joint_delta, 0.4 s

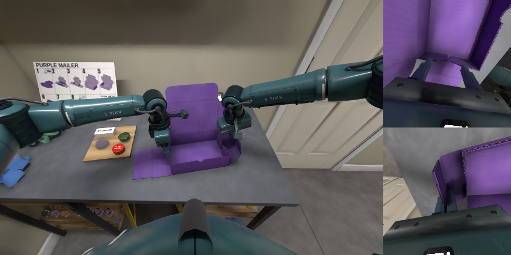R joints 104 24 -124 90 -89 70 -127, 516 -165 87, 13 -22 -97, -18 96 -24, 3. L joints 82 32 -93 96 -97 79 -16, 471 100 79, 3 -7 -100, -98 -17 -1, 70. Torso joints 405. Base. Head 1 43. Camera 109 0 518, 73 1 -68, 2 -100 0

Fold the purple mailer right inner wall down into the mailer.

R482471524458544520481515 L486494488494494495495502 T499 B500500500 E500499
